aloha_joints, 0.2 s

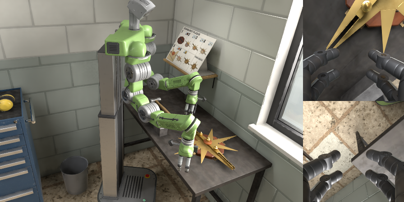R joints 46 -18 80 50 119 149 -7, 364 -495 980, 0 0 -100, 18 98 0, 38, tips 18 -27 146, 18 27 146, -18 27 147, -18 -27 146. L joints -30 -22 80 58 113 157 -146, 419 3 990, 0 0 -100, -32 -95 0, 42, tips 18 29 146, 18 -29 146, -18 -29 147, -18 29 147. Torso joints 767. Base. Camera 240 -1457 1864, -5 88 -48, 100 8 5
[-0.518, -0.390, 1.401, 1.020, 1.966, 2.734, -2.552, 0.34, 0.018, 0.029, 0.146, 0.018, -0.029, 0.146, -0.018, -0.029, 0.147, -0.018, 0.029, 0.147, 0.810, -0.306, 1.396, 0.881, 2.079, 2.597, -0.119, 0.30, 0.018, -0.027, 0.146, 0.018, 0.027, 0.146, -0.018, 0.027, 0.147, -0.018, -0.027, 0.146, 0.767, 0.000, 0.000, 0.000]

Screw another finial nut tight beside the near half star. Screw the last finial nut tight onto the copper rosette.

[-0.517, -0.387, 1.394, 1.023, 1.970, 2.730, -2.549, 0.34, 0.018, 0.030, 0.146, 0.018, -0.029, 0.146, -0.018, -0.030, 0.147, -0.018, 0.029, 0.147, 0.809, -0.308, 1.397, 0.883, 2.078, 2.598, -0.119, 0.30, 0.019, -0.027, 0.146, 0.018, 0.027, 0.146, -0.018, 0.027, 0.146, -0.018, -0.026, 0.146, 0.767, 0.000, 0.000, 0.000]
